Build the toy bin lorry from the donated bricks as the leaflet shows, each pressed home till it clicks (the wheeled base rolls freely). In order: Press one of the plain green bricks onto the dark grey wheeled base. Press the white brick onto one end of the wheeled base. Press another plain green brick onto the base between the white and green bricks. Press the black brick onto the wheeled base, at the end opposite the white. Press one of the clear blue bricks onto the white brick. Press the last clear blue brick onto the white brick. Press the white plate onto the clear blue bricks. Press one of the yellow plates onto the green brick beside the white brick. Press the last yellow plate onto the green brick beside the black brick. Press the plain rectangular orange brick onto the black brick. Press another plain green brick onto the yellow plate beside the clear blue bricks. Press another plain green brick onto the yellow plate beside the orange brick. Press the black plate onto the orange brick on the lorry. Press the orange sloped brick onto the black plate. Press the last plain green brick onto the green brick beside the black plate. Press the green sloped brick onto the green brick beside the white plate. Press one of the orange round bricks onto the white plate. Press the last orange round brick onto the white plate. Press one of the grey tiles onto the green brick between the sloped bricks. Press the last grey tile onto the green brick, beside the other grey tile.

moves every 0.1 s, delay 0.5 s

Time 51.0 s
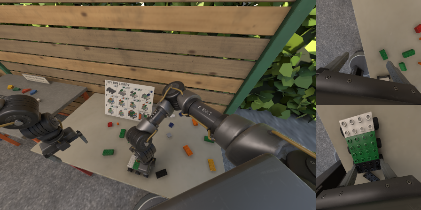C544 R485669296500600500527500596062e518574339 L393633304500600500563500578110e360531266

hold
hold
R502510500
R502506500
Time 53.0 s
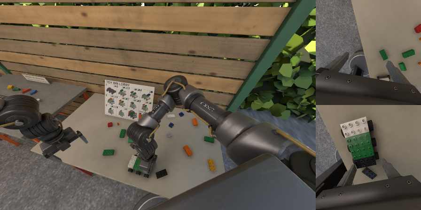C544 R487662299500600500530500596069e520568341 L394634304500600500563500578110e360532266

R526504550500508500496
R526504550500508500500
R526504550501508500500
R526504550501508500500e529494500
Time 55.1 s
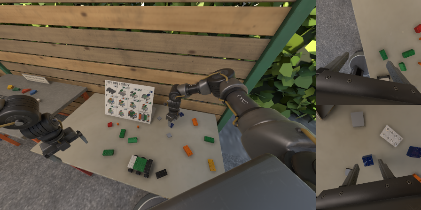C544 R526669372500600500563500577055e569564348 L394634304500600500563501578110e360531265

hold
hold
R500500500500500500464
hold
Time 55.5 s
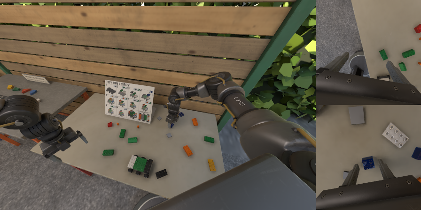C544 R526675371500600500563500578055e568567348 L394634304500600500563501578110e360531265

R500500500
hold
hold
hold
hold
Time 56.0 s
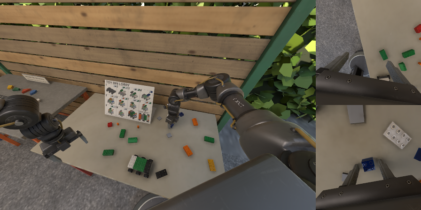C544 R526677371500600500563500578055e568569348 L394634304500600500563501578110e360531265

hold
R500487500
R498475498500501500500
R488469488500507500500
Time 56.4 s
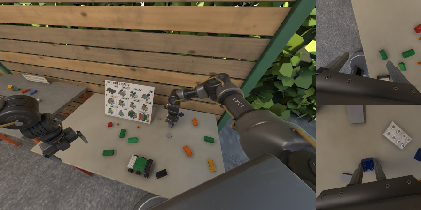C544 R526677371500600500563500578030e568569348 L394634304500600500563501578110e360532265

R478472475500513500500
R468480466500518500500e487490502
R463487462500520500500
R461493459499521500500
R462495458499521500500
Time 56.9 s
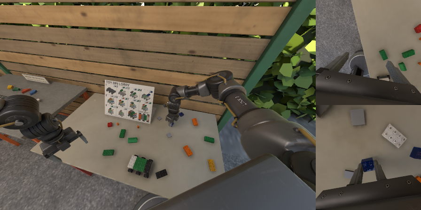C544 R525671371500600500564500577030e569566348 L393634304500600500563501578110e360531265

R462496458499521500500
R462496459500521500500
R461496459500521500500
R461496459500521500500e459505495
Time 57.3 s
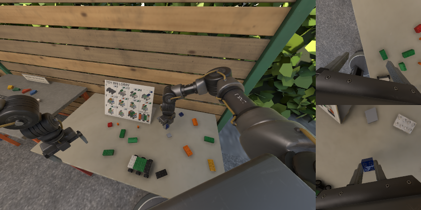C544 R513663358500600501580500560030e565562349 L394634304500600500563501578110e360532265

R461495458500521500500e453496493
R461495459500521500500e452493491
R461495459499521500500e451491488
R462496459499521500500e449494484
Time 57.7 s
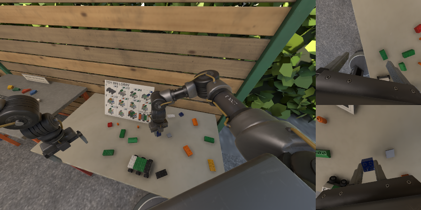C544 R498662342500600500594500535030e553565348 L393634304500600500563501578110e360532265

R464496462500520500500e455498483
R468499465500518500500e460504482
R473502471500515500500e466503483
R478504477500512500500e472499485
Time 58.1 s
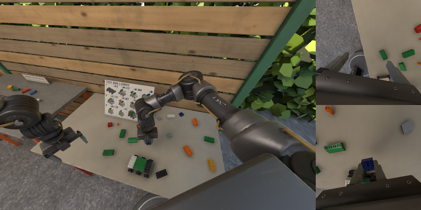C544 R480660324500600500600500504030e531564345 L394634304500600500563501578110e360531265

R485505484500507501500e480498489
R491505489500503501500
hold
R499501499
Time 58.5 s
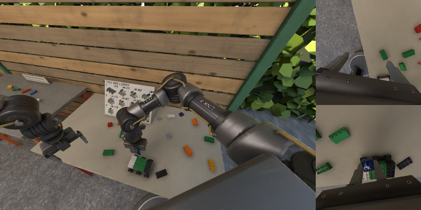C544 R469659311500600500598499481030e518564340 L394634304500600500563501578110e360531265

hold
hold
hold
hold
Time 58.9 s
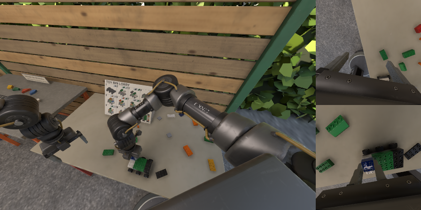C544 R463660305500600500596500473030e509564335 L394633304500600500563500578110e360531265

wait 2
R500502501
R500504501
R500505501
R500505500
R500504499
R500502498
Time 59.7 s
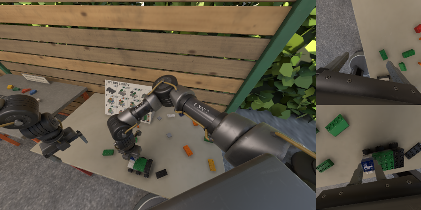C544 R463661305500600500596500473030e508564335 L394633304500600500563501578110e360531265

R500504498
R500506499
R500508500
R501510500
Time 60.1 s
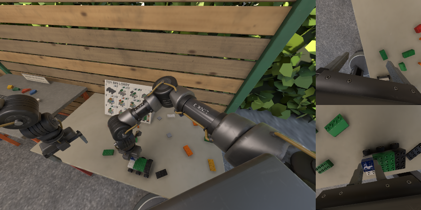C544 R463662306500600500596500473030e508565334 L394633304500600500563501578110e360531265

hold
R501508500
hold
hold
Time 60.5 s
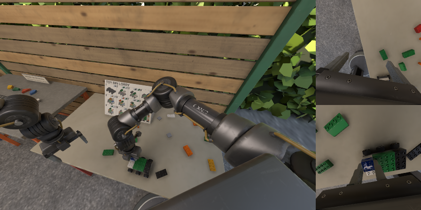C544 R463663306500600500596500473030e508566334 L393633304500600500563500578110e360531265

hold
hold
hold
R501504500
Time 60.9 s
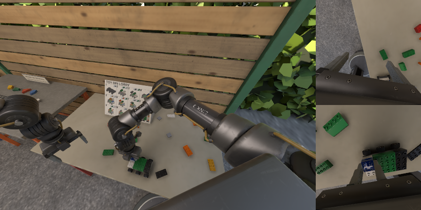C544 R462664306500600500596500473030e508566335 L393633304500600500563500578110e360531266

R501501500500500499510
R501500500
hold
hold
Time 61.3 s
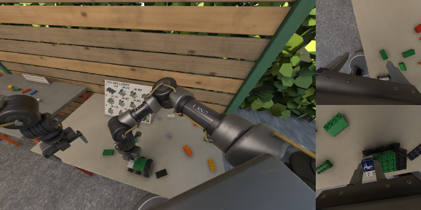C544 R462664306500600500596500473030e508566335 L393633304500600500563500578110e360531266

R500500500
hold
hold
R501488500
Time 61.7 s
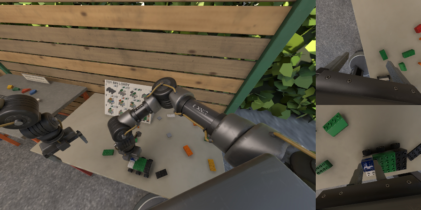C544 R463663305500600500596500473038e508566334 L394633304500600500563501578110e360531265

R504477503500501500500
R515475517500504500500
R529483531500508500503
R538493541500510500500
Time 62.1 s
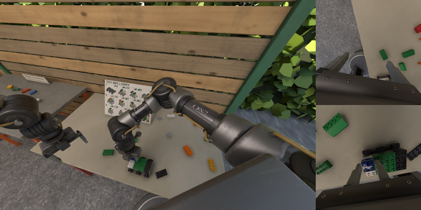C544 R463664305501600500596500473040e508566334 L394633304500600500563501578110e360531265

R541500545499511501503e550495522
R541505545499510500500e552495519
R541505544500510500500
R541505543500510500500
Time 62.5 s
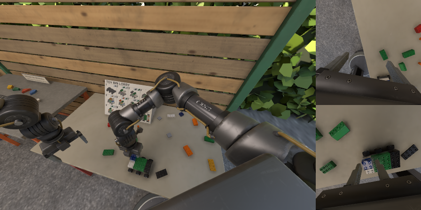C544 R467656310501600500595499470040e511562337 L394633304500600500563500578110e360531266

R541505544500511500504
R541506545500511500500
R541505544501510500500
R541505544501510500500
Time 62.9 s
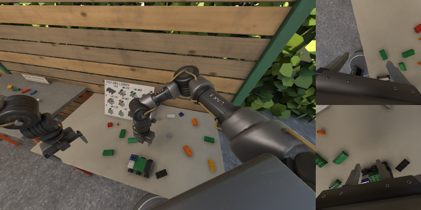C544 R482656326500600499590500457045e529559345 L393634304500600500563501578110e360531265

R540505543500510500504e534499501
R540505544500511500500e530499500
R540505544500511500500e526497499
R541505545500511500500e524500498
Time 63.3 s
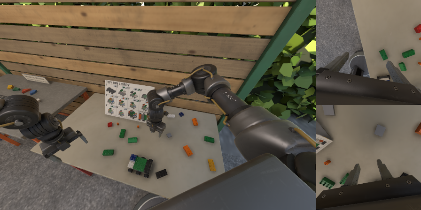C544 R498658344500600499583500444049e548559349 L393634304500600500563501578110e360531265

R542505545501510500500
R540504544501510500500
R541505544501510499500
R540505543500510499500
